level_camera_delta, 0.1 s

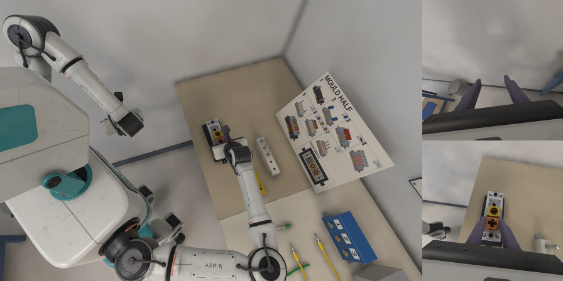R 51 812 371, -19 80 57, 95 0 31, 39. L -372 714 425, -53 69 49, 79 20 57, 67. Base. Camera 1780, 1 91 42, 100 -1 0

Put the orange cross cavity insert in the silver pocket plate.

R500505500500500500488 L500500500 B500500500
